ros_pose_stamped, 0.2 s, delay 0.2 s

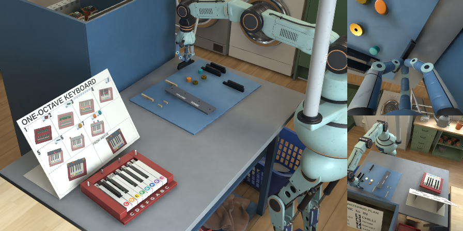R 682 221 68, 2 1 -100, 98 19 2, 0, tips 0 -12 146, 6 3 146, -5 2 147. Base. Camera -878 1402 1140, 66 -47 -59, -58 -82 1
pose: {position: {x: 0.6821, y: 0.2212, z: 0.0677}, orientation: {x: 0.637, y: 0.771, z: 0.010, w: 0.003}}
gripper: {position: 0.0003}
thumb: {thumb_x: 0.0000, thumb_y: -0.0118, thumb_z: 0.1461}
index: {index_x: 0.0065, index_y: 0.0026, index_z: 0.1460}
middle: {middle_x: -0.0050, middle_y: 0.0025, middle_z: 0.1466}
base: {forward: 0.0000, left: 0.0000, turn_left: 0.000}

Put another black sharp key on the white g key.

pose: {position: {x: 0.6822, y: 0.2211, z: 0.1028}, orientation: {x: 0.637, y: 0.771, z: 0.010, w: 0.003}}
gripper: {position: 0.0000}
thumb: {thumb_x: 0.0000, thumb_y: -0.0023, thumb_z: 0.1411}
index: {index_x: -0.0071, index_y: -0.0044, index_z: 0.1370}
middle: {middle_x: 0.0095, middle_y: -0.0056, middle_z: 0.1365}
base: {forward: 0.0000, left: 0.0002, turn_left: 0.001}
